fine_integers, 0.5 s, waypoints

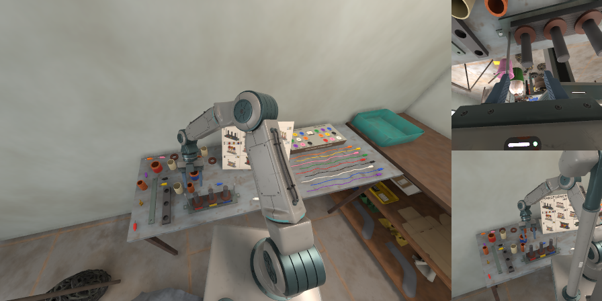R 332 343 176, -56 -11 -82, 20 -98 0, 59. Base. Head 6 49. Camera 1 158 810, 66 7 -75, 10 -99 0
33151,34312,17612,29299,2939,-9098,5922,0,0,0,1008,8501

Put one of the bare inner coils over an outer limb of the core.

36643,37759,12581,29118,9635,-2818,5922,-5,0,-1,1035,8507
